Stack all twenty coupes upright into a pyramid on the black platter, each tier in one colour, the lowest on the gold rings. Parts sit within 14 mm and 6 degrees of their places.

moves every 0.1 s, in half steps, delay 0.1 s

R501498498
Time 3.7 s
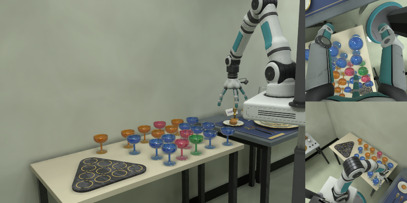C512 R616601706500600500443500418158t500410647i585472647m553573647r447573647l415472647e635465638

hold
R501500498
Re499494507
hold
Re497488513
Re496486517
Re496482520
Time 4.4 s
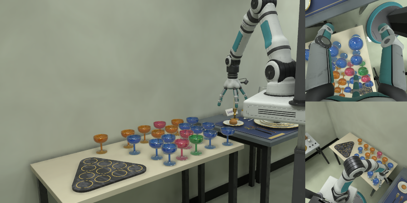C512 R616601706500600500443500418158t500410647i585472647m553573647r447573647l415472647e634464640

Re494484522
R501500498e493482523
Re493480523
Re493480526
Re492478528
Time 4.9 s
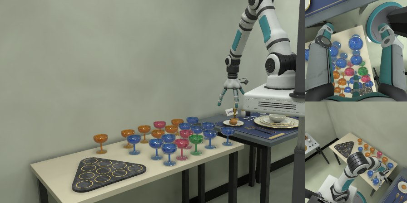C512 R616601706500600500443500418158t500410647i585472647m553573647r447573647l415472647e633459645

R501500498e492478530
Re492478530
Re492480530
Re492480530
Re492482530
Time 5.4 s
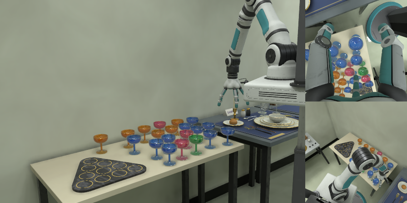C512 R616602706500600500443500418158t500410647i585472647m553573647r447573647l415472647e631453653

Re492482528
Re492484528
Re492484528
Re492484528
Re492486528
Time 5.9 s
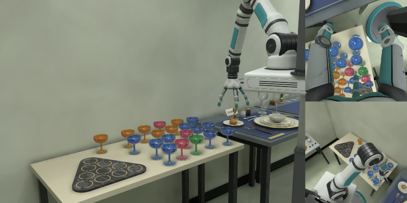C512 R616602706500600500443500418158t500410647i585472647m553573647r447573647l415472647e628448662

R501498498e493486526
Re493488526
Re493488526
Re493488526
Re493488523
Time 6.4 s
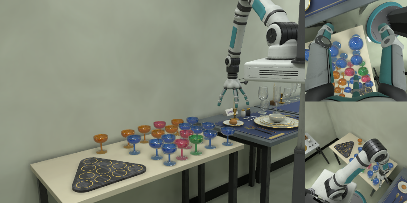C512 R616602706500600500443500418158t500410647i585472647m553573647r447573647l415472647e626444669

Re494490522
Re497492516
R503496497e498492511
Re498494509
hold
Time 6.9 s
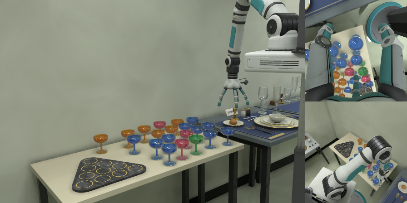C512 R616602706500600500443500418158t500410647i585472647m553573647r447573647l415472647e625443673

Re498498506
hold
hold
hold
hold
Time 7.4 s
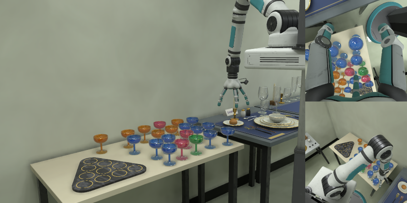C512 R616602706500600500443500418158t500410647i585472647m553573647r447573647l415472647e625442674

hold
B503502498
B509507494
R498498499 B517513489
B524518484
B531523479
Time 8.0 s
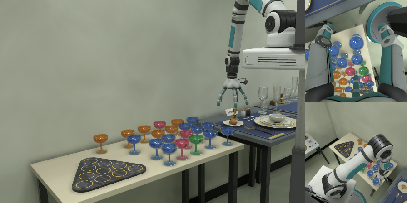C512 R614601707500600500442500419158t500410647i585472647m553573647r447573647l415472647e622442675

B538528475
B543531472
B547534470
B550536468
B552537466
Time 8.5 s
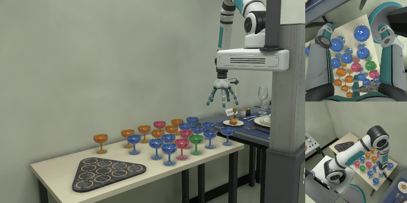C512 R597601711500600500433500425158t500410647i585472647m553573647r447573647l415472647e599442679

B552537465
B552537466
B550536467
B547534469
B542531472
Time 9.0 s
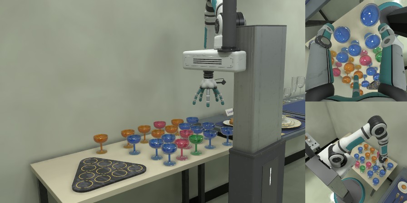C512 R580601717500600500425500434158t500410647i585472647m553573647r447573647l415472647e581442684

B537527475
B531523479
B525518484
B517513489
B510507493
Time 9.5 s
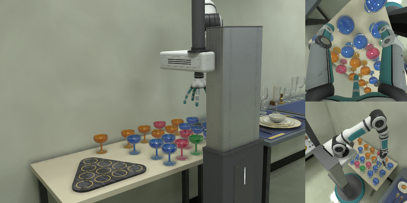C512 R567601723500600500420500440158t500410647i585472647m553573647r447573647l415472647e566442690

hold
hold
hold
hold
hold
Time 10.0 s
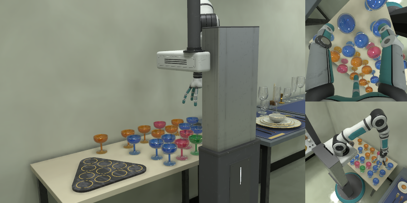C512 R567601724500600500419500441158t500410647i585472647m553573647r447573647l415472647e564442691

hold
hold
hold
R503502500t500501500i499501500m499499500r501499500l501501500
R504506501t500505500i495502500m497496500r503496500l505502500
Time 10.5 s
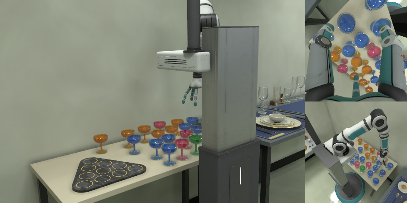C512 R566602725500600500419500441158t500410647i585472647m553572647r447572647l415472647e564443691

R509512502t500508500i492502500m495494500r505494500l508502500
R511516502t500510500i491503500m494492500r506492500l509503500
R516524506t500510500i491503500m494492500r506492500l509503500
R519530511t500508500i490503500m494491500r506491500l510503500
R525540511t500506500i490503500m494491500r506491500l510503500
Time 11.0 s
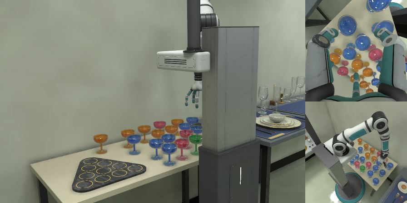C512 R569607726500600500419500441135t500424647i572477647m544561647r456561647l428477647e567448695

R528544514t500505500i490503500m494491500r506491500l510503500
R529546515t500506500i490503500m494491500r506491500l510503500
R529546515t500507500i490503500m494492500r506492500l510503500
R529548515t500508500i496501500m498497500r502497500l504501500
R528546514t500508500i496501500m498497500r502497500l504501500
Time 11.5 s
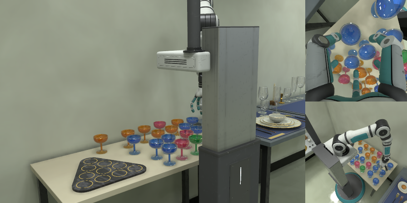C512 R576619731500600499419500441110t500433647i559481647m536550647r464550647l441481647e571458699

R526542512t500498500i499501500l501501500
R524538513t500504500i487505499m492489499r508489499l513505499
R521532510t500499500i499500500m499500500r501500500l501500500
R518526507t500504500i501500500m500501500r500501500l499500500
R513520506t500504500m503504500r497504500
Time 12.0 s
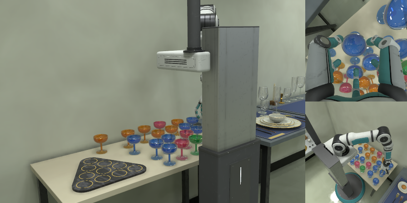C512 R583630735500600500419500441101t500438647i554483647m533546647r467546647l446483647e577471702

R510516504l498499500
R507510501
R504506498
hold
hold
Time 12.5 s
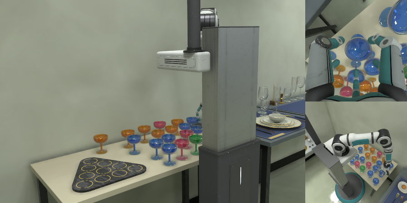C512 R585633735500600500419500441101t500442647i556482647m534547647r466547647l445482647e578475702

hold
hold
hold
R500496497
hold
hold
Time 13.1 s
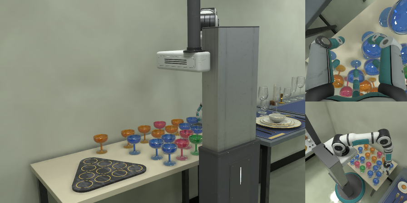C512 R585633735500600500419500441101t500442647i556482647m534547647r466547647l445482647e578474702

hold
R501498493500504500500
R502500489500510500500
R503500481500518500500
R505502473500524500500
R507504464500528500500
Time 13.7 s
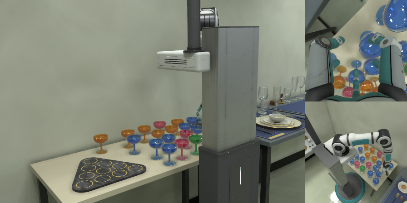C512 R585633733500600500414500449101t500442647i556482647m534547647r466547647l445482647e578474702

R507506458500532500500
R507506458500534500500
R507504461500534500500
R506502468501530498500
R504502474501526498500
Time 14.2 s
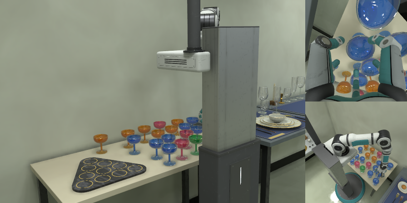C512 R587635723500600500403500477101t500442647i556482647m534547647r466547647l445482647e581473701

R503502481500520500500
R502500489500512500500
R502498494500506500500
R500498497
hold
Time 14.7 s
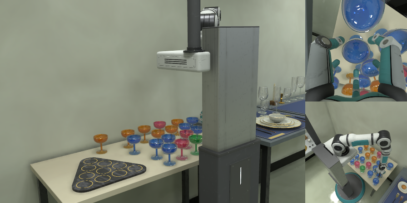C512 R588636720500600500401500490101t500442647i556482647m534547647r466547647l445482647e583473701

hold
R501522498t500501500i498500500m499499500r501499500l501501500
R501544498t500503500i496501500m497496500r503496500l504502500
R500546497t500508499i488503499m493490499r507490499l511504499
R498534499t500502500i498501500m499498500r501498500l502501500
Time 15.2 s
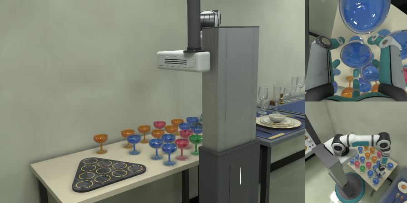C512 R588643720500600500401500490093t500445647i552483647m532544647r468544647l448483647e583480702

R500518497t500505499i494502499m497496499r503496499l505502499
Rt500498500i503499500m502503500r498503500l497499500
R500498497
Rt500501500i499500500m499499500r501499500l501500500
Rt500505500i495502500m497496500r503496500l505501500
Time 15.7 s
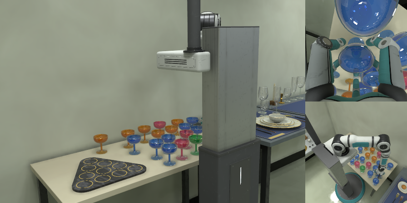C512 R588645720500600500401500490091t500446647i550484646m531543646r469543646l449484646e583483702

Ri495502500l505501500
Rt500505500i496502500m497496500r503496500l505501500
Rt500502500i497501500
Rt500508499i488504498m493491498r507490498l511504498
Rt500514497i480506495m488484495r512483495l519506495
Rt500516496i478507494m487482494r514482494l521507494
Rt500514496m488484494r513483494l519507494
Rt500513496i481506494m489485495r512485495l517506495
Rt500512497i482505495m490486496r511486496l516505496
Rt500511497i483505495m490487496l515505496
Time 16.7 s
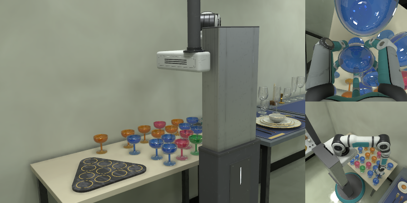C512 R588646720500600500401500490078t500453646i545486646m528538646r472538646l456486646e583483702

hold
R500496497
R500486497
R500470497
R500444497t500512497i482505495m489486495r512485495l516505495
R501418496
R499398489
